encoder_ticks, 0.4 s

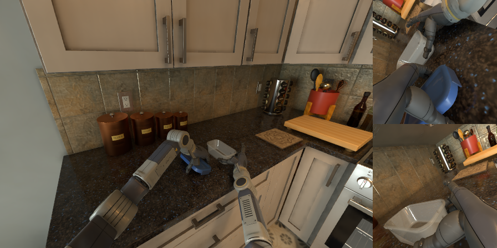R joints -24 55 34 38 29 -2 9, 821 -34 33, 72 62 -30, 69 -66 30, 96, tips 25 -8 123, 27 143 96, 3 77 128, -13 70 124, -31 110 98. L joints 11 70 -41 47 -131 68 145, 720 107 13, 19 15 -97, -66 75 -2, 96, tips 21 12 123, 21 -104 124, 4 -99 127, -15 -123 114, -33 -112 97. Torso joints 524. Camera 123 22 506, 89 21 -41, 23 -97 0
1776,2669,2434,2484,2373,2020,2152,96,25,-8,123,27,143,96,3,77,128,-13,70,124,-31,110,98,2173,2850,1580,2583,553,2816,3703,96,21,12,123,21,-104,124,4,-99,127,-15,-123,114,-33,-112,97,524

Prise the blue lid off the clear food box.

1780,2669,2428,2479,2377,2024,2154,96,25,-13,123,27,147,93,3,82,128,-14,75,123,-31,111,98,2170,2844,1589,2583,544,2814,3699,81,20,-14,127,20,-86,128,4,-93,126,-13,-99,122,-28,-96,107,524
